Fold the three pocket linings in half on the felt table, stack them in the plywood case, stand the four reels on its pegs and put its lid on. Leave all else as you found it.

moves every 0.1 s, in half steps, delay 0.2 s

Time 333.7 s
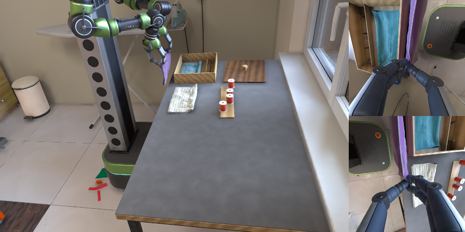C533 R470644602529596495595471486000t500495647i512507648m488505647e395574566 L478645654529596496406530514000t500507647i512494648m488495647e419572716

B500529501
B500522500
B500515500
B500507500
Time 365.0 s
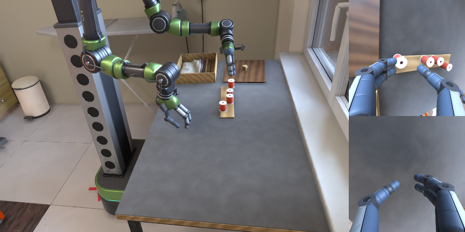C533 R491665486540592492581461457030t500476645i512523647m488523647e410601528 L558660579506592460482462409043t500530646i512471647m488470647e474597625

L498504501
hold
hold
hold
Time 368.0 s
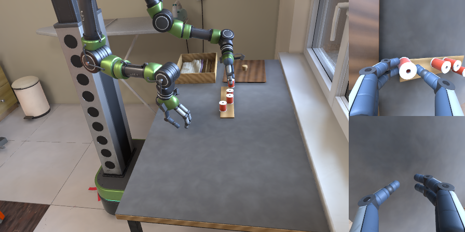C533 R491665486540592492581461457030t500476645i512523647m488523647e410601528 L557671579506592460481462410027t500522645i512478646m488478646e477596625

Lm500508498
hold
hold
L498478501
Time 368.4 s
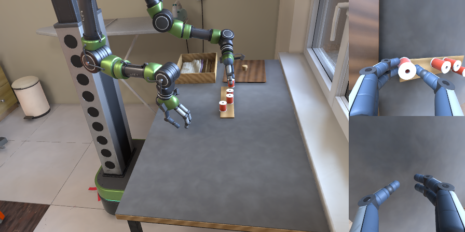C533 R491665486540591492581461457030t500476645i512523647m488523647e410601528 L557671579506592460481462410026t500521644i512478647m488478646e477596625

L496452502
L485420515
L468400532
L442414566500498500500
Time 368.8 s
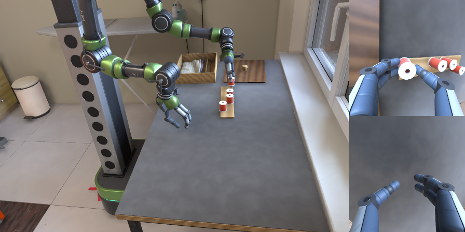C533 R491665486540592492581461457030t500476645i512523647m488523647e410601528 L557666580506592460481462409026t500521644i512478647m488478646e474597625

L416442595500496500500
L395470617500496500500
L387488625500496500500
L393498618500496500500t500492498i500510497
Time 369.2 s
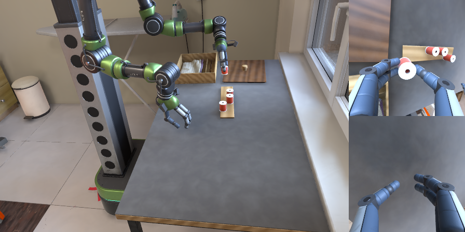C533 R491665486540591492581461457030t500476645i512523647m488523647e410601528 L546654592507592460482462409026t500521644i512478647m488478646e459601629

L405506602
L434518572
L460528542
L482530519
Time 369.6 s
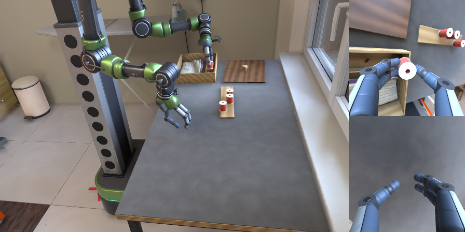C533 R491665486540591492581461457030t500476645i512523647m488523647e410601528 L531655608508591460484462409026t500522645i512478647m488478646e445602629

L493526508
L497518503
L498510501
hold
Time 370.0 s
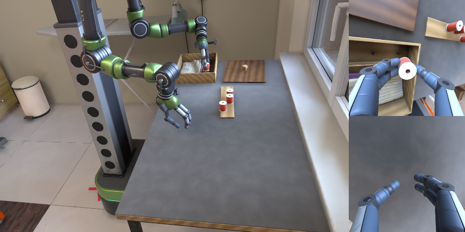C533 R491665486540592492581461457030t500476645i512523647m488523647e410601528 L529659610507592460484462409026t500522645i512478647m488478646e444602628

hold
hold
L502502499506498499500
L507506497513498499500
L515512493523498498500
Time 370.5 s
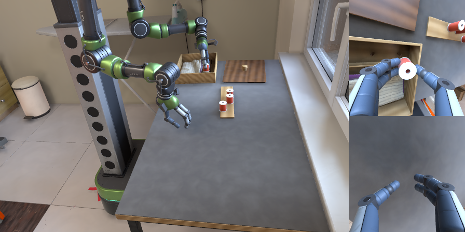C533 R491665486540591492581461457030t500476645i512523647m488523647e410601528 L529660610507592461484462409026t500522645i512478647m488478646e444602628

L520518491531500497500
L518522492529500496500
L513524494523500496500
L507526497
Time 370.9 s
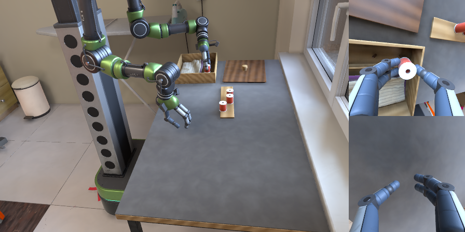C533 R491665486540592492581461457030t500476645i512523647m488523647e410601528 L531662610508596472485474405026t500522645i512478647m488478646e445602628

L502530499
L501530502
L498526501
L498516501
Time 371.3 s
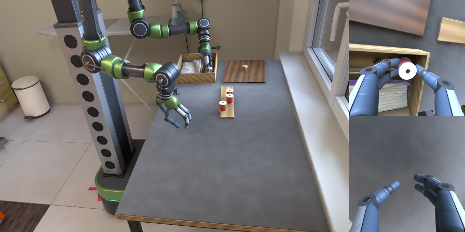C533 R491665486540592492581461457030t500476645i512523647m488523647e410601528 L532667609509597480484481403026t500522645i512478647m488478646e446602629

hold
hold
hold
L498502501t500494499i500507498m500506499
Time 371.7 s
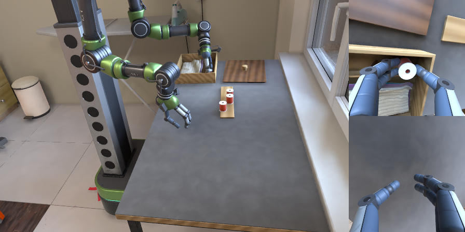C533 R491665486540592492581461457030t500476645i512523647m488523647e410601528 L533669610509597479485481403026t500521645i512478647m488478646e446602629

L499500503t500498499i500502499m500502499
L500498504t500501500i500499500m500499500
L500498504t500502500i500498500m500498500
L499496507t500503500i500496500m500496500
L499490507t500504500i500495500m500495500
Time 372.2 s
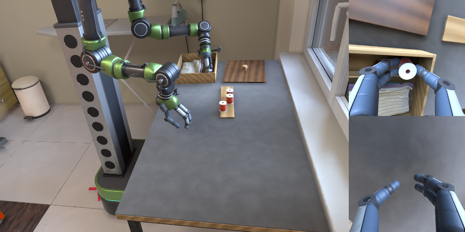C533 R491665486540592492581461457030t500476645i512523647m488523647e410601528 L533669610509597479484481403029t500523645i512477647m488477646e446602629

L499470507t500507500i500494500m500495500
L499448503t500506500i500496500m500496500
L501432482504500498500t500504500
L503428453510500498500
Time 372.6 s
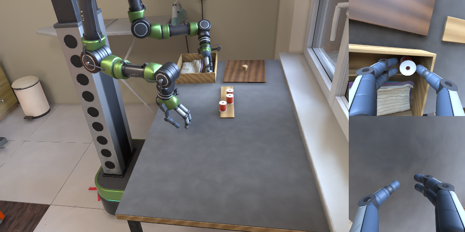C533 R491665486540591492581461457030t500476645i512523647m488523647e410601528 L533666611509597480484481403040t500529645i512471647m488472646e446602629

L504446402518502496500
L504468358524502494500
L504486327527502492500
L504494314529502491500
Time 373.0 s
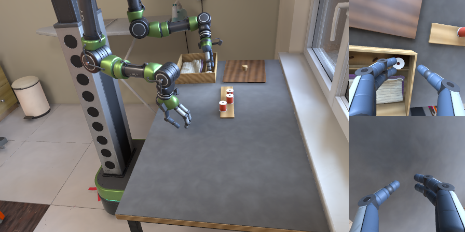C533 R491665486540592492581461457030t500476645i512523647m488523647e410601528 L534657599510599488484490402043t500531645i512471647m488471646e445602628

L503498308531504491500
L503498306531504491500
L504498305531504491500
L504498305529502491500
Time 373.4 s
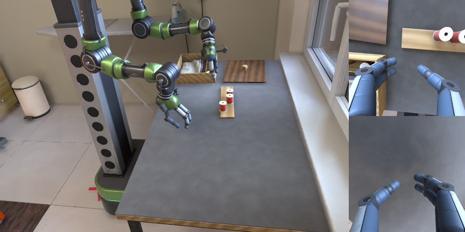C533 R491665486540592492581461457030t500476645i512523647m488523647e410601528 L536657570514599505482508402043t500531645i512471647m488471646e454602623

L504498305529502491500
L502500310529502491500
L500510340525504493500
L500520377519502494500
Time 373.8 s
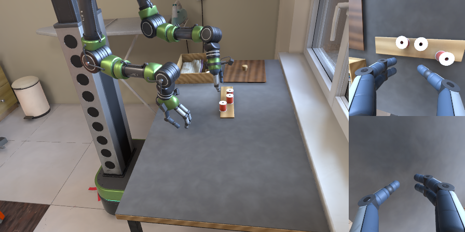C533 R491665486540592492581461457030t500476645i512523647m488523647e410601528 L538657540518596522482525405043t500531645i512471647m488471646e469596604

L498528428
L498528466
hold
hold
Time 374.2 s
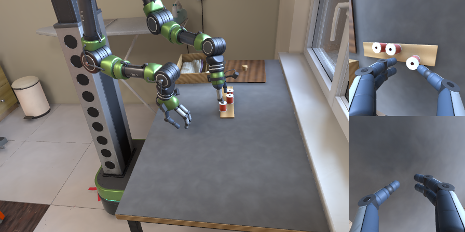C533 R491665485540592492581461457030t500476645i512523647m488523647e410601528 L539661525520593531482534408043t500531645i512471647m488471646e476588590

hold
hold
hold
L499518503
L499534503498502501500
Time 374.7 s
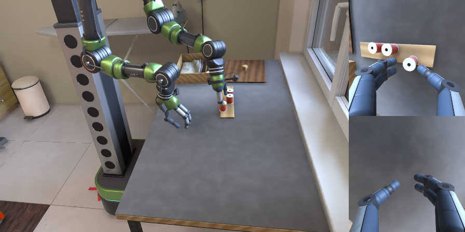C533 R491665486540592492581461457030t500476645i512523647m488523647e410601528 L539662524520593530481534408043t500531645i512471647m488471646e476587589

L499548503
L501550502
L501536502
L501520502
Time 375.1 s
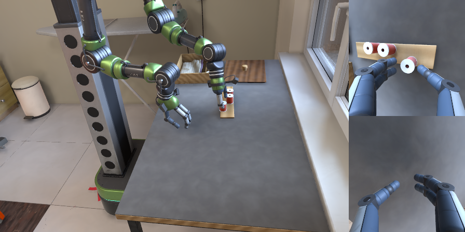C533 R491665486540592492581461457030t500476645i512523647m488523647e410601528 L539667524520593529481533408043t500531645i512471647m488471646e478586588

hold
hold
hold
hold
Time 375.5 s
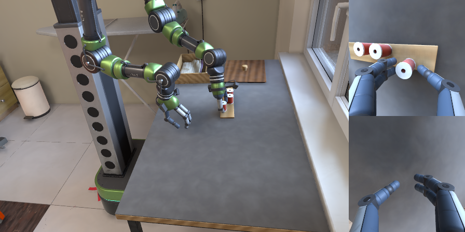C533 R491665486540591492581461457030t500476645i512523647m488523647e410601528 L539671524520593529481533408043t500531645i512471647m488471646e478586587

hold
Lt500497500i500504500m500504500
Lt500489500i500512500m500512500
Li500512500
Lt500490500i500505500m500505500
Lt500501500
Lt500496498i500504498m500504498
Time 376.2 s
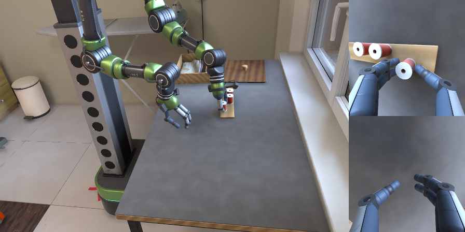C533 R491665486540592492581461457030t500476645i512523647m488523647e410601528 L539671524520593529481533408028t500524646i512479647m488478647e478586587

Lt500493497i500508497m500508497
Lt500489496i500509497m500509497
hold
Lt500490497
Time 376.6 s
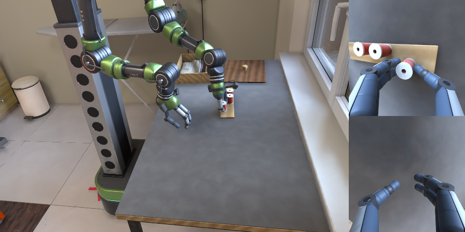C533 R491665486540592492581461457030t500476645i512523647m488523647e410601528 L539671524520593529481533408027t500523645i512480646m488479646e478586587

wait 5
L499498503
hold
hold
L499474503
L499448507
L498416525
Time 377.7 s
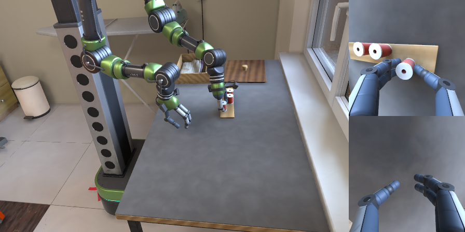C533 R491665486540592492581461457030t500476645i512523647m488523647e410601528 L539671524520593529480533408026t500523645i512480646m488479646e478586588

L499398555
L499414601
L500444641502498499500
L499474669
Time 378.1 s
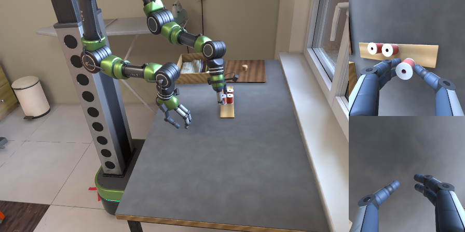C533 R491665485540592492581461457030t500476645i512523647m488523647e410601528 L539659529520594529480533408026t500523645i512480646m488479646e473591596

L500490680503498501500
L500496684
L500498684
L498498685502498499500
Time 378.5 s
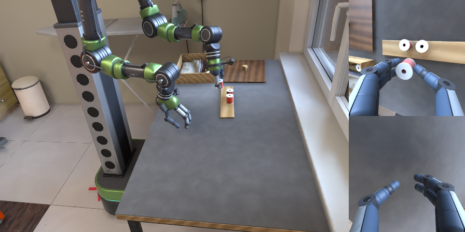C533 R491665486540591492581461457030t500476645i512523647m488523647e410601528 L539654554520594529481533407026t500523645i512480646m488479646e464599612

L498498685
L498500685502496499500
L499500683
L501500682
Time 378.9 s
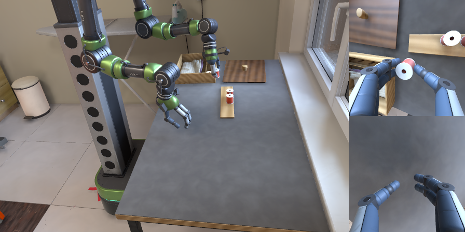C533 R491665486540591492581461457030t500476645i512523647m488523647e410601528 L538654583520594529482533407026t500523645i512480646m488479646e452602624

L501500682
L499498683
L500498684503498501500
L500500684
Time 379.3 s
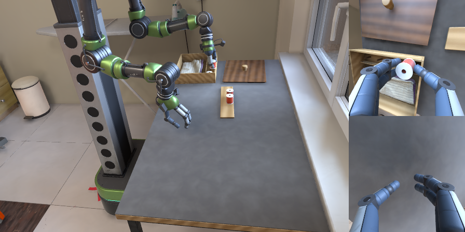C533 R491665486540591492581461457030t500476645i512523647m488523647e410601528 L538654612520594529483533407026t500523645i512480646m488479646e444602628

L501500682
L501500673502498499500
L500504656
L499516615
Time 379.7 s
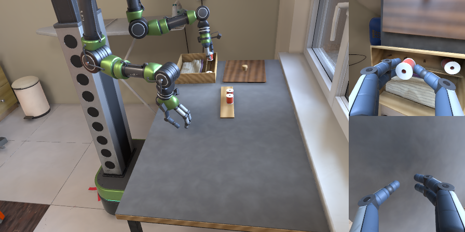C533 R491665486540591492581461457030t500476645i512523647m488523647e410601528 L537654641519594529483533407026t500523645i512480646m488479646e445602628

L498526573
L499530538
L500526515
L500518504
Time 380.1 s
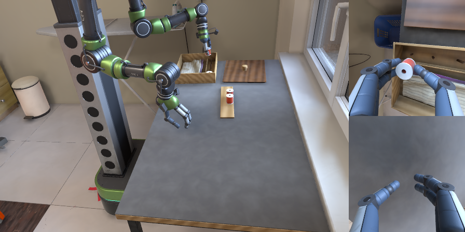C533 R491665486540591492581461457030t500476645i512523647m488523647e410601528 L537656658519594530484533407026t500523645i512480646m488479646e447602630

L500510500
hold
L498502501
hold
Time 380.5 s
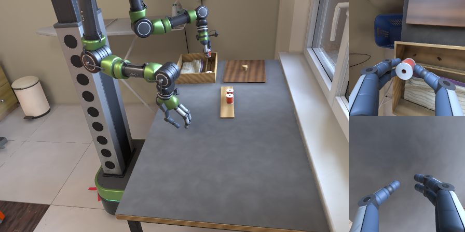C533 R491665486540592492581461457030t500476645i512523647m488523647e410601528 L537659659519593530484533407026t500523645i512480646m488479646e448602630

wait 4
L497500499
L497500497
hold
hold
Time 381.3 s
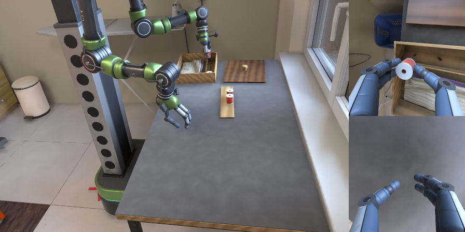C533 R491665486540592492581461457030t500476645i512523647m488523647e410601528 L537660659519593530484533407026t500523645i512480646m488479646e448602630

hold
L505502498498500501500
L513506494496498502500
L523514492493498503500
L526518490491500504500
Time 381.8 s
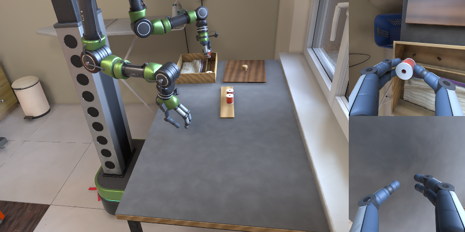C533 R491665486540591492581461457030t500476645i512523647m488523647e410601528 L537660659519593530484533407026t500523645i512480646m488479646e448602630

L523524492493500503500
L513528494
L505530496
L499532498
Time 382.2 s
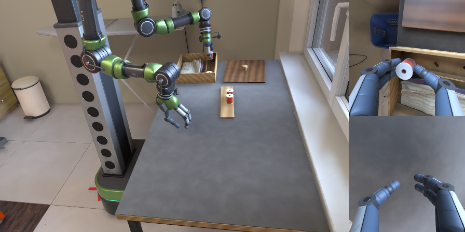C533 R491665486540592492581461457030t500476645i512523647m488523647e410601528 L541663658517595526484529406026t500523645i512480646m488479646e453602631

L497528499
L497524499
L497516499
hold
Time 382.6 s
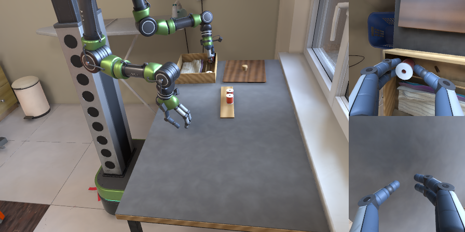C533 R491665486540591492581461457030t500476645i512523647m488523647e410601528 L541668657517595526484529406026t500522645i512480646m488479646e454602632

hold
hold
hold
Lt500495499i500504499m500504499
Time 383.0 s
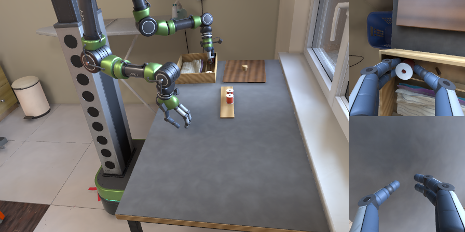C533 R491665486540592492581461457030t500476645i512523647m488523647e410601528 L541670657517595526484529406026t500522645i512480646m488479646e454602632

L498500496t500501500i500501500m500501500
L498500495t500502500i500499500m500499500
L497498493t500503500i500497500m500498500
Lt500504500i500496500m500496500
L498492495t500505500i500493500m500494500
